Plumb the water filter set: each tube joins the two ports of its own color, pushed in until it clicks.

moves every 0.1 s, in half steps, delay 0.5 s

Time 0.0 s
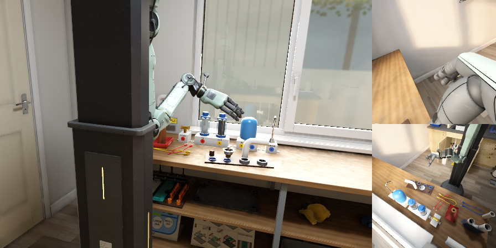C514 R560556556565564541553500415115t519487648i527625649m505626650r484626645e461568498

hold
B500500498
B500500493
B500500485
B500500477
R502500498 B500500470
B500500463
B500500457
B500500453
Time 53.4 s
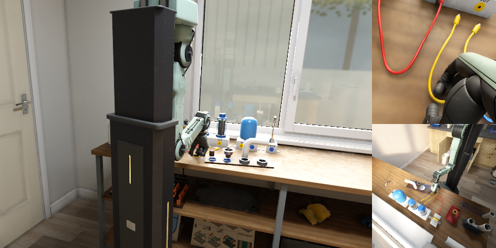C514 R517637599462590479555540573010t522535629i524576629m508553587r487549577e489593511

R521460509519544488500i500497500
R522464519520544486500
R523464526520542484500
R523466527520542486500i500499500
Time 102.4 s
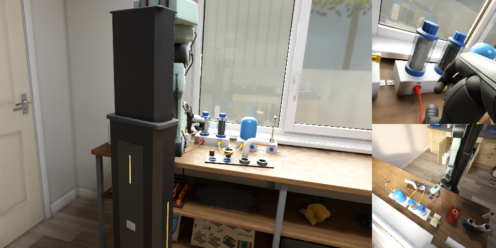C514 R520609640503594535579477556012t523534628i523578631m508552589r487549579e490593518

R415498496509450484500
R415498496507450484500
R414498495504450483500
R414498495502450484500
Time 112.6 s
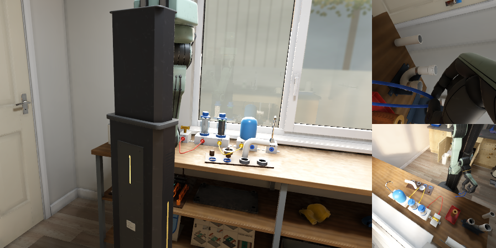C514 R450567629521577561406497535000t522546629i525564630m508554575r486552567e482590538

R606490515500532504500
R606492513500530504500
R608492512501530504500
R609492509502530506500
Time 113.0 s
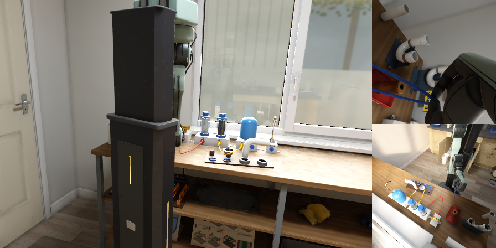C514 R476562632532579552420493560000t522546629i525564630m508554575r486552567e487589542

R607490506501528504500
R605486500501528502500
R602480493503526501500
R601476484503524501500
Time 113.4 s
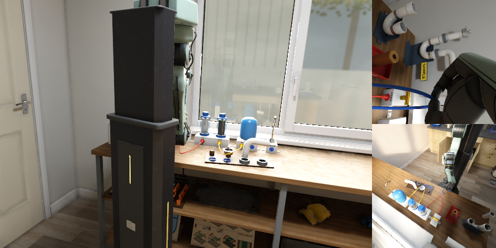C514 R500560634539581544436489576000t522546629i525564630m508554575r486552567e494588545

R601472478503524501500
R600472476502524499500
R600470476502522499500
R598470475500522500500
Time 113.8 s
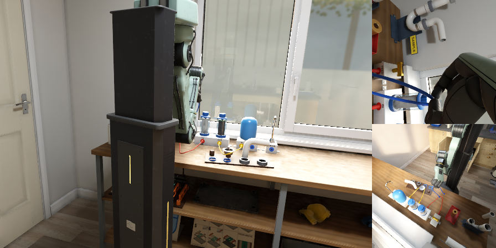C514 R524557635544582536454486588000t522546629i525564630m508554575r486552567e501586548

R598470475499522498500t504525484i505477484
R598470475501520497500t505527481i506475481
R598470475501518497500
R599472474499518496500t505528481
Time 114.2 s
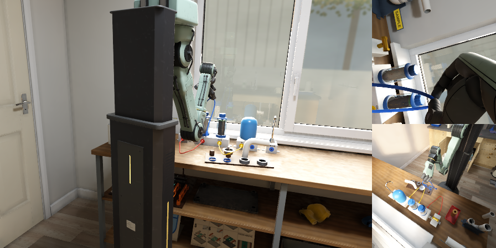C514 R547551630549582529471484594000t522546629i525564630m508554575r486552567e511583551

R599472474498516494500
R598472475498514494500
R596474478498514494500
R597476480496514495500
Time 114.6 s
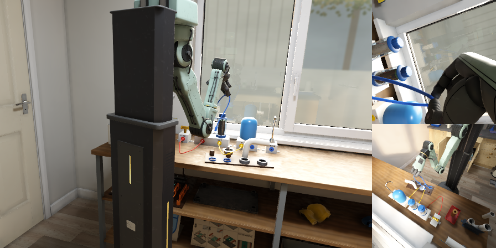C514 R569544624553582522486483597000t522546629i525564631m508554575r486552567e523578554

R594480483496514495500
R591486486496512495500
R589492491493510494500
R588494494493508494500
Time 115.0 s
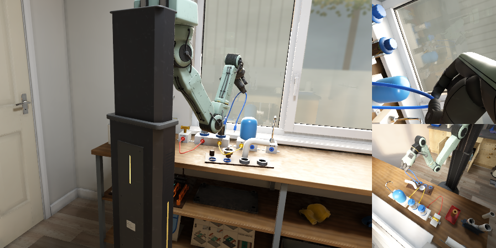C514 R592538618558580514497485599000t522546629i525564631m508554575r486552567e535572555

R584496495494506496500
R584498495494506496500
R578500498496508495500
R571500500496506495500
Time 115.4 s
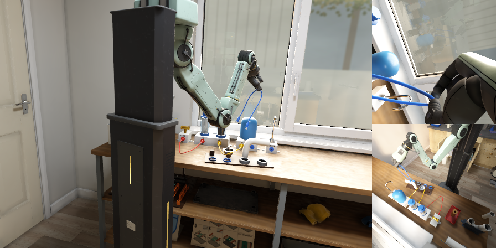C514 R613534613561579505506489599000t522546629i525564631m508554575r486552567e546565555

R561500502497504497500
R553502503497502499500
R547504505497502499500
R544502509
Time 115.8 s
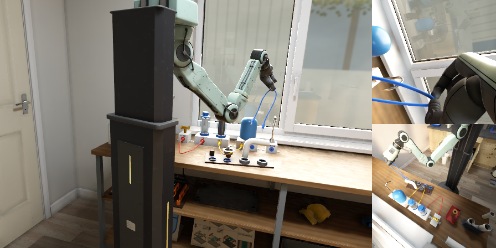C514 R630534612563578499511493599000t522546629i525564631m508554575r486552567e554558555

R540504508497502499500
R540502508
R542504508497500499500
R543502505
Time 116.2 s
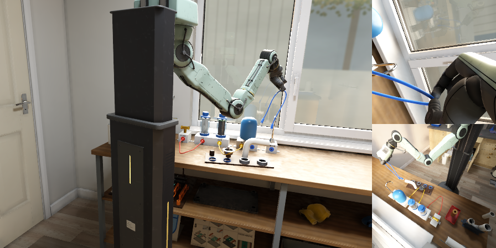C514 R645534611563577494514496599000t522546629i525564631m508554575r486552567e560552555

R543502505497502499500
R539502506
R524502506
R508502503500500500500
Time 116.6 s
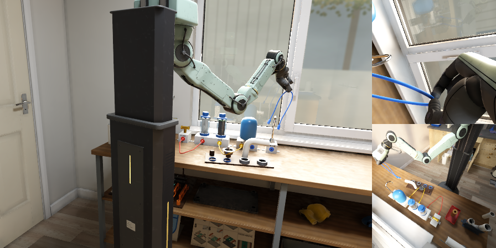C514 R656535613563577491516498599000t522546629i525564631m508554575r486552567e564547555

Rt505527482i506476482
R498498501t504523485i505479485m500501499r500500499
Rt503519488i504482488m500501498r500501498
Rt502515491i503486491
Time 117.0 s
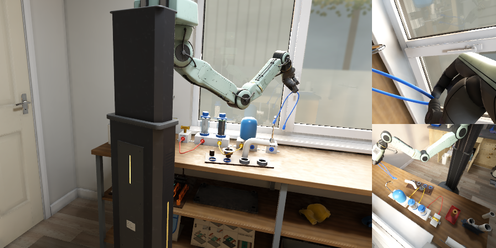C514 R666535614563577489517500599000t522546629i525564631m508554575r486552567e568540556

Rt502514492i503487492
Rm500500501r500500501
hold
Rr500499501
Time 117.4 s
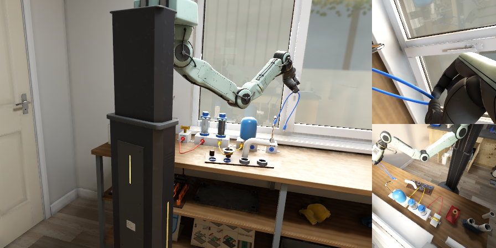C514 R666535614563577489517500599000t522546629i525564631m508554575r486552567e568539556

Rm500500501
hold
hold
hold
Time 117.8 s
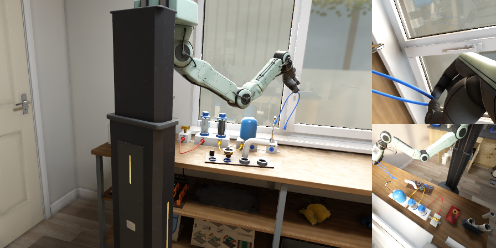C514 R666535614563577489517500599000t522546629i525564631m508555574r486553566e568540556

hold
hold
hold
hold
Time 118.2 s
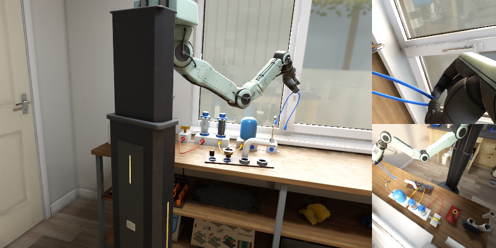C514 R666535614563577489517500599000t522546629i525564631m508555575r486552567e568540556

hold
R500506500e500506500
R500516500e500518500
R500530500e500532500
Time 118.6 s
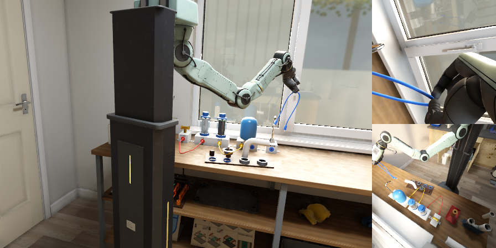C514 R666535614563577489517500599000t522546629i525564631m508555575r486552567e568540556

R500540500e500540500
R500550500e497546499
R500550500e497548499
R500546500e497546499
R498542501e500542500
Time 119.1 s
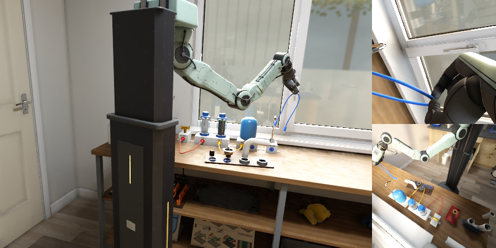C514 R666537614563577489517500599000t522546629i525564631m508555575r486552567e568541556

R498540501e500542500
R500542500e500542500
R500540500e500542500
R500540500e500542500
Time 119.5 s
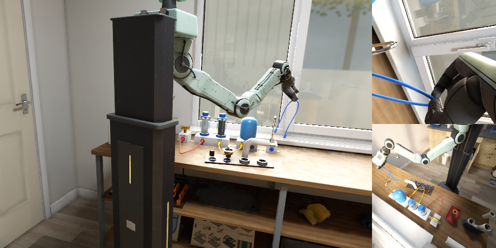C514 R666548614563577489517500599000t522546629i525564631m508555575r486552567e568551556

R500540500e500542500
R500542500e500542500
R500542500e500542500
R499536498e500540500
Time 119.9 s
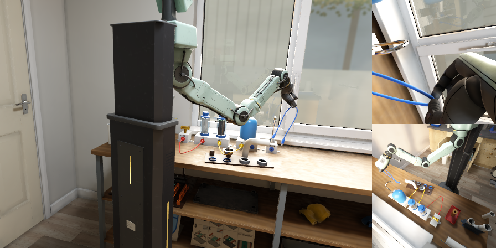C514 R666559614563576489517500599000t522546629i525564631m508555575r486552567e568561556

R499524498e503532501
R500510500
hold
hold
